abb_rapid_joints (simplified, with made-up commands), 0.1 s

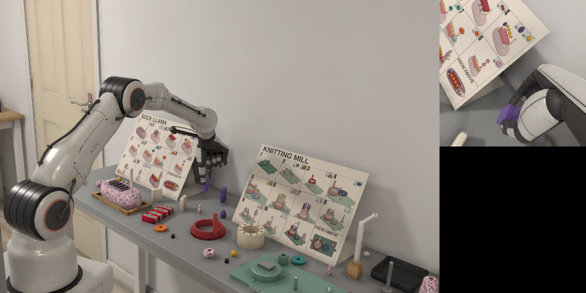R joints 8 46 68 8 36 -36, 858 -57 932, 0 1 -100, 99 11 0, 20, tips 21 36 177, 21 94 178, 10 62 95, -14 58 84, -30 58 76. Torso joints 520. Base. Camera -669 -732 1552, 89 36 -29, 39 -92 3
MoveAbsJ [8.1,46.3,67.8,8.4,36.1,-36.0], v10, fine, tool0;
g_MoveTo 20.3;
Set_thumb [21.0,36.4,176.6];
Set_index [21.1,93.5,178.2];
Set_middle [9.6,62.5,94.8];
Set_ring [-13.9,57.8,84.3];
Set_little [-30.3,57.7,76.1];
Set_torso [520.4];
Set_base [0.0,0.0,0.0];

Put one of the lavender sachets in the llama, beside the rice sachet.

MoveAbsJ [3.5,41.0,73.3,-4.0,34.4,-17.4], v500, fine, tool0;
g_MoveTo 5.5;
Set_thumb [22.1,52.7,172.8];
Set_index [23.3,77.3,174.2];
Set_middle [9.6,62.4,90.9];
Set_ring [-14.0,58.8,81.0];
Set_little [-30.3,58.7,73.2];
